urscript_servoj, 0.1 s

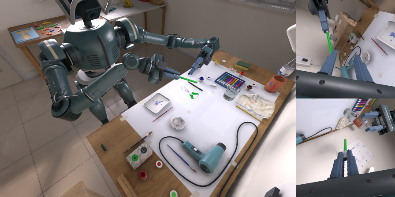R joints 81 14 -65 99 -127 55 -119, 523 136 297, 54 74 -41, -58 68 45, 8. L joints 55 58 -33 74 137 -86 34, 513 291 249, 12 -96 -27, -26 23 -94, 40. Torso joints 267. Base. Camera 788 -262 674, -50 44 -75, 66 75 0
servoj([1.4168, 0.2476, -1.1367, 1.7312, -2.2199, 0.9614, -2.0694]) # right
rq_move(236) # right
servoj([0.9566, 1.0143, -0.5768, 1.2994, 2.3847, -1.4975, 0.5987]) # left
rq_move(162) # left
set_torso([0.267])
set_base([0.000, 0.000, 0.0000])

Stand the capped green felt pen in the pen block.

servoj([1.4558, 0.3042, -1.1151, 1.6957, -2.0460, 1.0947, -2.1562]) # right
rq_move(255) # right
servoj([1.0009, 1.0400, -0.6214, 1.2654, 2.2812, -1.5956, 0.5439]) # left
set_base([0.000, 0.000, 0.0001])
